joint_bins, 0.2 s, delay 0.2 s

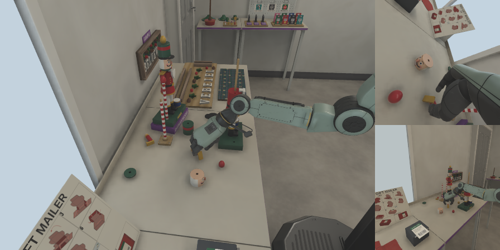R joints 11 15 76 23 -54 -70, 695 -54 58, 28 -28 -92, 71 70 0, 22, tips 19 28 149, 20 85 150, 8 52 90, -13 48 80. Torso joints 776. Base. Camera 581 654 739, 19 -77 -61, -98 -21 -3

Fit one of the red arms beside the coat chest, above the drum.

129 131 118 131 135 123 48 128 128 128 128 128 128 128 128 128 128 128 128 128 128 128 128
